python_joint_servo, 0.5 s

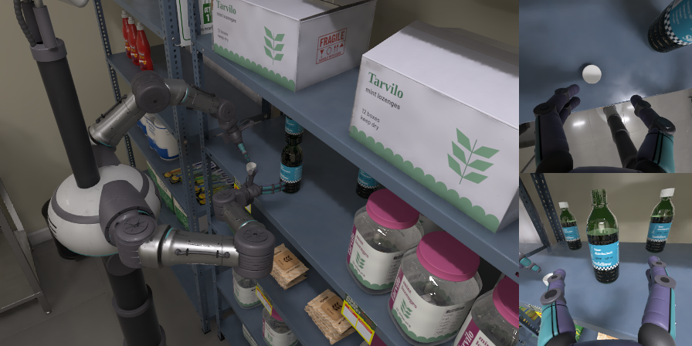R joints 89 44 74 126 -11 67 12, 423 -72 108, 95 29 -9, 29 -96 0, 83, tips 0 -50 96, 8 49 97, -8 49 97. L joints 138 -12 0 83 26 -36 67, 449 99 81, 33 -16 -93, -25 -97 8, 54, tips 0 33 96, 8 -32 97, -8 -32 97. Torso joints 671. Camera -101 -824 837, 43 66 -61, 84 -54 1
right.servo_j([1.556, 0.760, 1.288, 2.201, -0.185, 1.164, 0.211])
right.gripper.move(0.083)
right.move_thumb(0.000, -0.050, 0.096)
right.move_index(0.008, 0.049, 0.097)
right.move_middle(-0.008, 0.049, 0.097)
left.servo_j([2.415, -0.205, -0.006, 1.448, 0.450, -0.634, 1.171])
left.gripper.move(0.054)
left.move_thumb(0.000, 0.033, 0.096)
left.move_index(0.008, -0.032, 0.097)
left.move_middle(-0.008, -0.032, 0.097)
torso.move(0.671)

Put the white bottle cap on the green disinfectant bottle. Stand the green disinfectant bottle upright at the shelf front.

right.servo_j([1.537, 0.738, 1.285, 2.189, -0.216, 1.190, 0.223])
left.servo_j([2.374, -0.283, -0.097, 1.386, 0.437, -0.666, 1.279])
left.move_index(0.008, -0.033, 0.097)
left.move_middle(-0.008, -0.033, 0.097)
